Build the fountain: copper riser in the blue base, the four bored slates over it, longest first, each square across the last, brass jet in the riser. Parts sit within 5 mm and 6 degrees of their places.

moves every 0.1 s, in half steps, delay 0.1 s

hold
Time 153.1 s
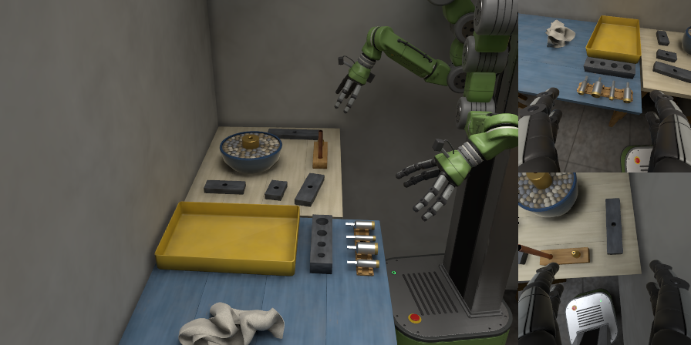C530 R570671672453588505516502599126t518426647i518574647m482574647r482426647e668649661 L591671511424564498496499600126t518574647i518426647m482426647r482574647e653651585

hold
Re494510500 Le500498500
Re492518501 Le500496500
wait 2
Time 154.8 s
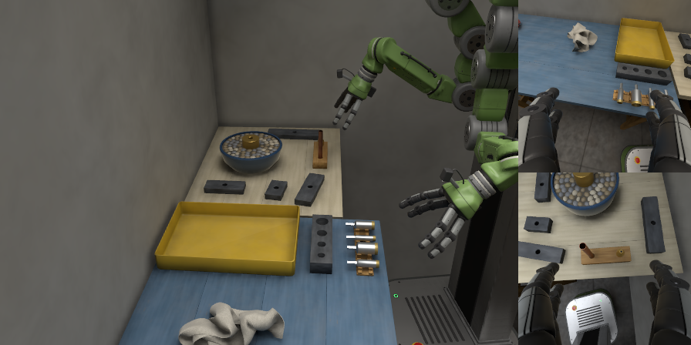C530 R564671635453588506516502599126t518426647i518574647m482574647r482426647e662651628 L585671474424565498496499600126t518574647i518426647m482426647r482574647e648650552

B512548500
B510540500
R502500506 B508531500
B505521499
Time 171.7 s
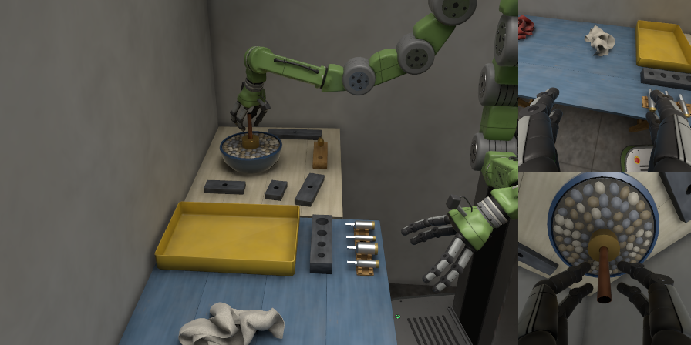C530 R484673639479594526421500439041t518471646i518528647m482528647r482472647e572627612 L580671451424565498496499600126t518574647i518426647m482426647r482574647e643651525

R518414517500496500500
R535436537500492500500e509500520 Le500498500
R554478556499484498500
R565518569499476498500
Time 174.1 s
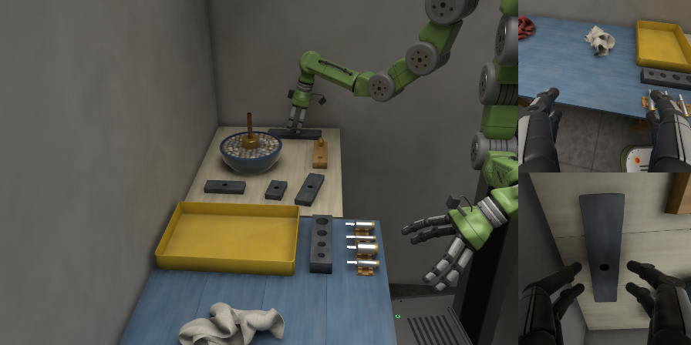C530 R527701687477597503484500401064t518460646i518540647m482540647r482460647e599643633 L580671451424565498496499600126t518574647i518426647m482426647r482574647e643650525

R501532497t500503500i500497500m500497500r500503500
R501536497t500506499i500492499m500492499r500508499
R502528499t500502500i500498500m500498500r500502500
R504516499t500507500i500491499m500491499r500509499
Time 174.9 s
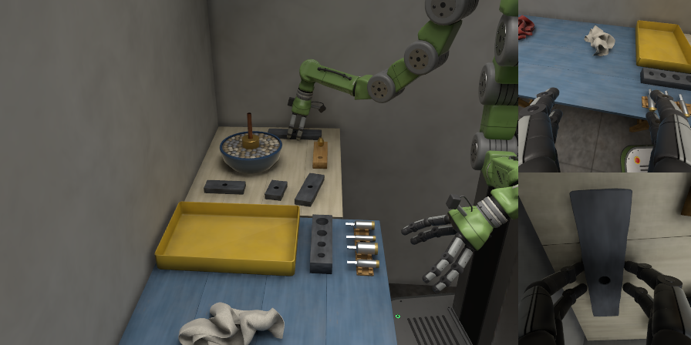C530 R527709687477597503484500401055t518464646i518535646m482535646r482465646e599644633 L580671451424565498496499600126t518574647i518426647m482426647r482574647e643650525

Rt500526493i500464489m500464489r500536489
Rt500527491i500462485m500462485r500538485
Ri500463487m500463486
Rt500524492i500465487m500465487r500536487
Rt500523493i500467488m500466488r500534488
Ri500468489m500467489r500533489
Rt500522493m500468489r500532489
hold
hold
R501496497
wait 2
R501474497
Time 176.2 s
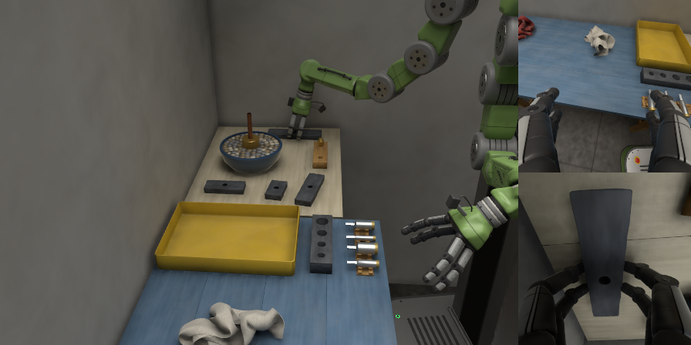C530 R527709687477597503484500401048t518468646i518532646m482532646r482468646e599644633 L580671451424565498496499600126t518574647i518426647m482426647r482574647e643650525

R501448496500502500500
R492420490501512504500
R487404481502522506500
R484410476501530508500
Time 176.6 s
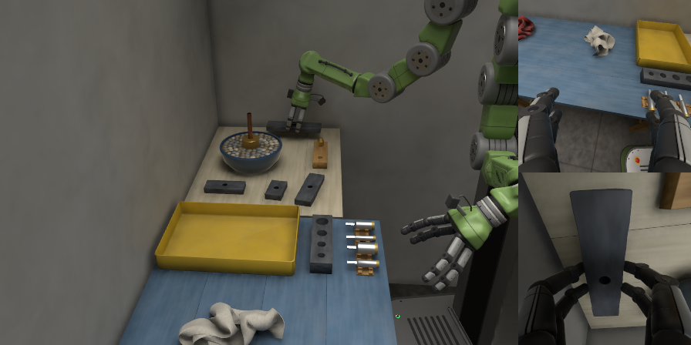C530 R526698685476597505478500402048t518468646i518532646m482532646r482468646e600644632 L580671452424565498496499600126t518574647i518426647m482426647r482574647e643650525

R482426472499534511500
R481440468499536509500
R477444470499536509500
R475448468496536508500
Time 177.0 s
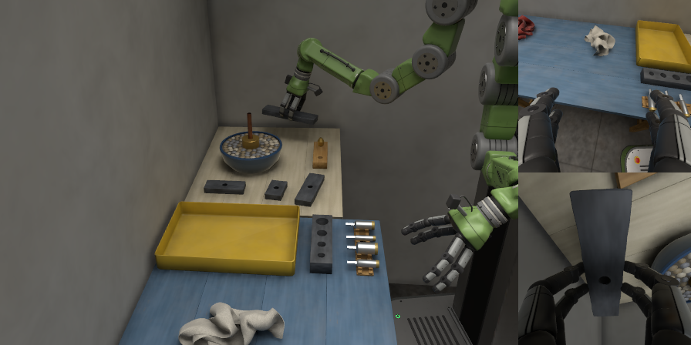C530 R521682679472595513451497413048t518468646i518532646m482532646r482468646e600643627 L580671451424565498496499600126t518574647i518426647m482426647r482574647e643650525

R475450464494536508500
R475452462496536508500
R474452460496536508500e479494488 Le500498500
R474454458494536506500
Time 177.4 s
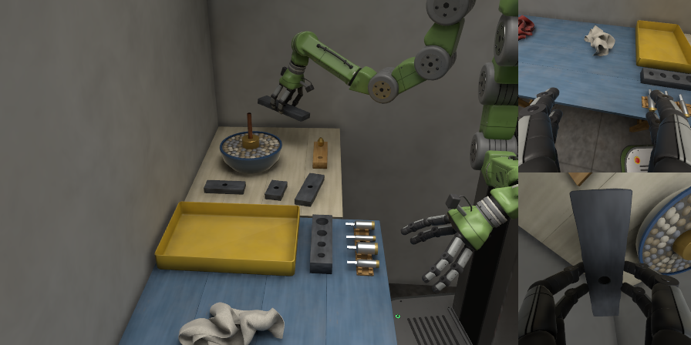C530 R516674672471594517432492427048t518468646i518532646m482532646r482468646e598641625 L580671451424565498496499600126t518574647i518426647m482426647r482574647e643650525

R472456459493536504500
R469460458493536504500
R469462458493536504500
R470462455491536505500
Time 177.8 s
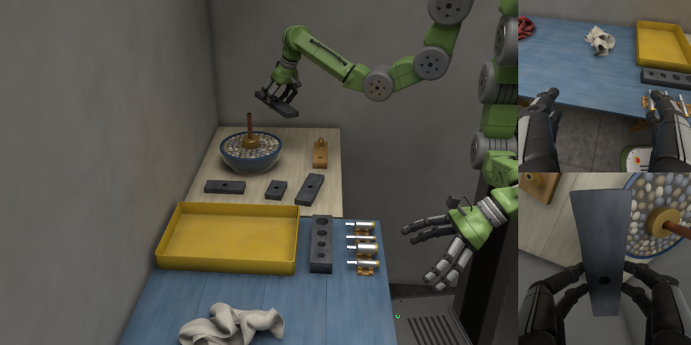C530 R509666664473594520415486449048t518468646i518532646m482532646r482468646e592638622 L580671451424565498496499600126t518574647i518426647m482426647r482574647e643650525

R470462455491536505500
R470466455493536504500
R468466454494536506500
R468470454494534506500
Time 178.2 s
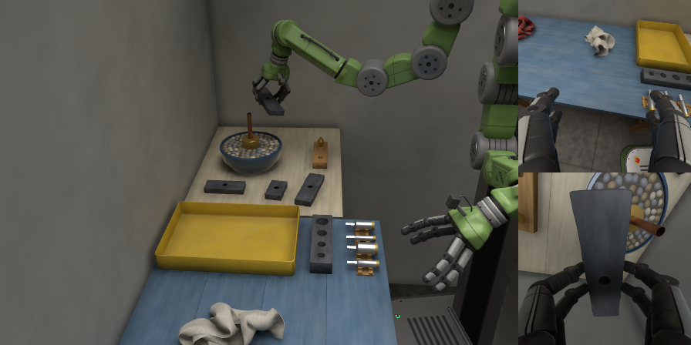C530 R502660654476594522405481475048t518468646i518532646m482532646r482468646e585632619 L580671451424565498496499600126t518574647i518426647m482426647r482574647e643650525

R465470452496534506500
R463472445496536508500
R458474438497534509500
R462484441498524507500
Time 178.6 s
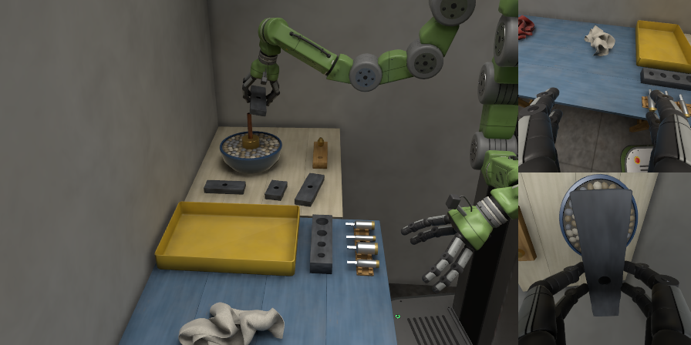C530 R493655643477594525403476502048t518468646i518532646m482532646r482468646e579626615 L580671451424565498496499600126t518574647i518426647m482426647r482574647e643650525

R467496452497512505500
R482502472499504503500
R497502491
hold
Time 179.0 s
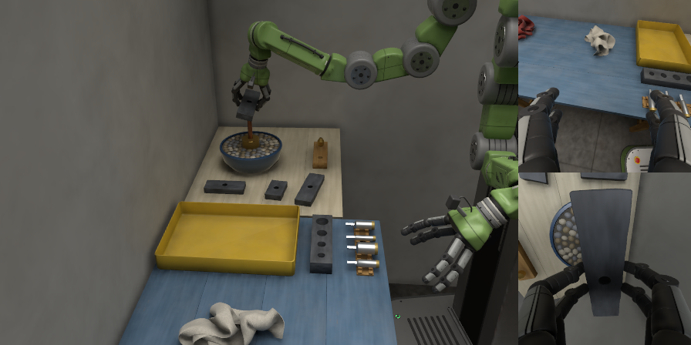C530 R487655635478594526404474511048t518468646i518532646m482532646r482468646e573623611 L580671451424565498496499600126t518574647i518426647m482426647r482574647e643650525

hold
hold
R504494499500502500500
hold
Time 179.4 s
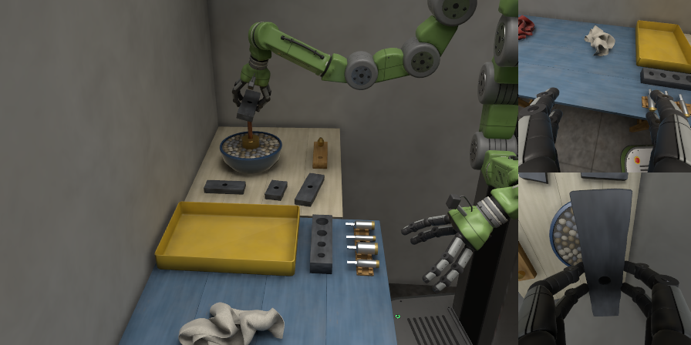C530 R487655635477594526404474511048t518468646i518532646m482532646r482468646e574623611 L580671451424565498496499600126t518574647i518426647m482426647r482574647e643650525

hold
R508506497
R511518496
R508518497
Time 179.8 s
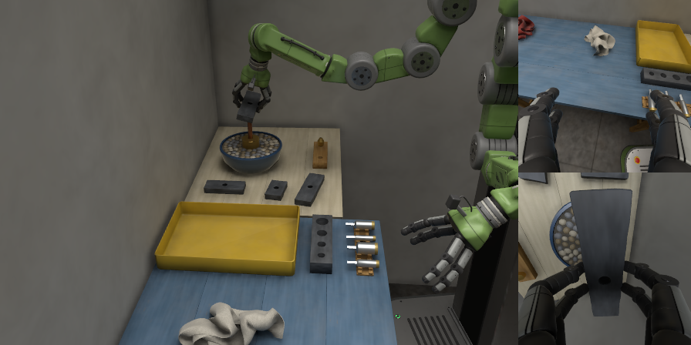C530 R488657635478594526404474512048t518468646i518532646m482532646r482468646e574623611 L580671451424565498496499600126t518574647i518426647m482426647r482574647e643650525

R502508499
R500504500
R499502498
R497500499
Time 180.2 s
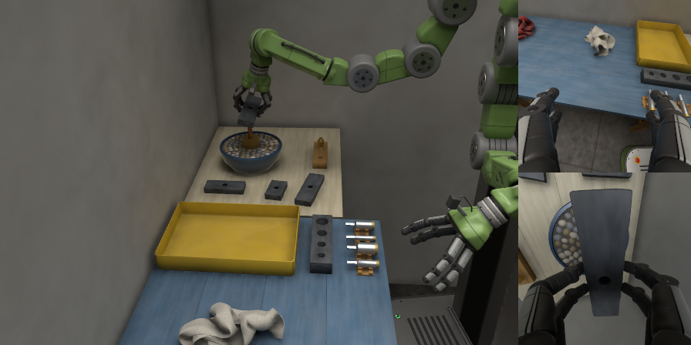C530 R488661635478594526404474512048t518468646i518532646m482532646r482468646e575625610 L580671451424565498496499600126t518574647i518426647m482426647r482574647e643650525

R497498499
R497498499499500492500
R497496499498500482500
R497494499497500478500
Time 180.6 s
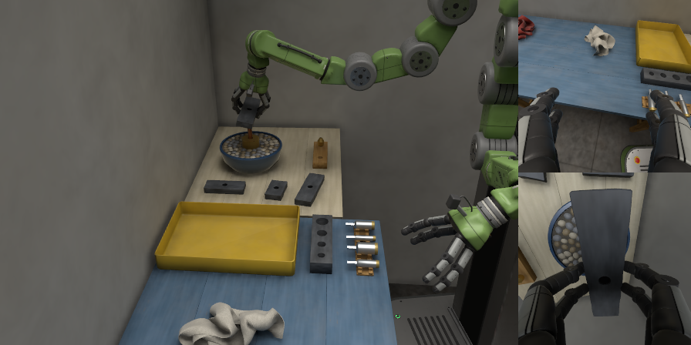C530 R486662635482595526403479512048t518468646i518532646m482532646r482468646e573624611 L580671451424565498496499600126t518574647i518426647m482426647r482574647e643650525

R497496499497500478500
R499498498497500478500
R502496499498498480500
R502494499500498487500
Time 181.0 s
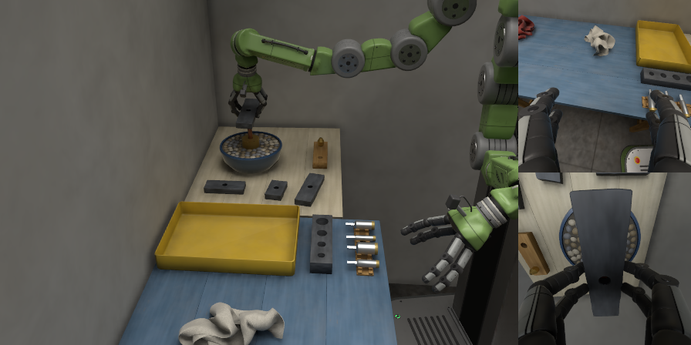C530 R486663635499597524401496512048t518468646i518532646m482532646r482468646e564614612 L580671451424565498496499600126t518574647i518426647m482426647r482574647e643650525

hold
hold
hold
hold
